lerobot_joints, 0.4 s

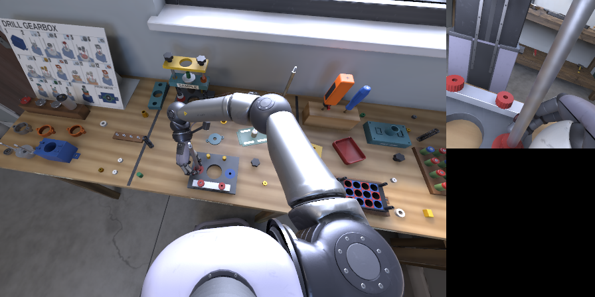R joints 85 1 65 69 135 89 97, 344 62 31, -23 -42 -88, -87 49 0, 18, tips 12 24 105, 20 54 105, 6 55 105, -8 34 55. Torso joints 816. Base. Head -6 63. Camera 114 -7 618, 45 -5 -89, -10 -99 0
{"j1.pos": 85.2, "j2.pos": 0.7, "j3.pos": 64.8, "j4.pos": 68.6, "j5.pos": 135.0, "j6.pos": 88.8, "j7.pos": 96.9, "grip.pos": 22, "thumb_x.pos": 12.1, "thumb_y.pos": 23.7, "thumb_z.pos": 104.9, "index_x.pos": 20.2, "index_y.pos": 53.9, "index_z.pos": 105.4, "middle_x.pos": 5.9, "middle_y.pos": 54.6, "middle_z.pos": 105.3, "ring_x.pos": -8.4, "ring_y.pos": 34.0, "ring_z.pos": 55.2, "t1.pos": 815.6, "forward.pos": 0.0, "left.pos": 0.0, "turn_left.pos": 0.0, "pan.pos": -5.8, "tilt.pos": 62.9}

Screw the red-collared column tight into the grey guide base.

{"j1.pos": 85.0, "j2.pos": 2.0, "j3.pos": 64.9, "j4.pos": 69.0, "j5.pos": 135.8, "j6.pos": 87.1, "j7.pos": 98.9, "grip.pos": 0, "thumb_x.pos": 13.7, "thumb_y.pos": 42.2, "thumb_z.pos": 98.6, "index_x.pos": 18.8, "index_y.pos": 45.9, "index_z.pos": 102.6, "middle_x.pos": 4.4, "middle_y.pos": 46.1, "middle_z.pos": 101.3, "ring_x.pos": -8.4, "ring_y.pos": 34.0, "ring_z.pos": 51.9, "t1.pos": 815.6, "forward.pos": 0.1, "left.pos": 0.1, "turn_left.pos": 0.0, "pan.pos": -5.7, "tilt.pos": 62.8}
